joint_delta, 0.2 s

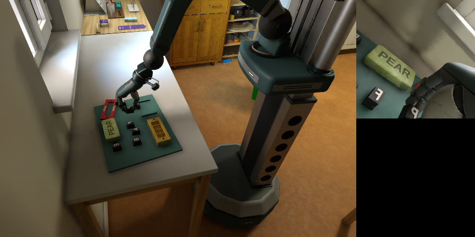R joints -3 48 109 -14 -2, 623 46 867, 0 -2 -100, 100 9 0, 19, tips 14 27 124, 22 61 126, 4 62 125. Torso joints 702. Camera 542 796 1479, -12 -73 -67, -99 14 3

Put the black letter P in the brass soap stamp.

R477452565483498486t502515496i499490497m500497499
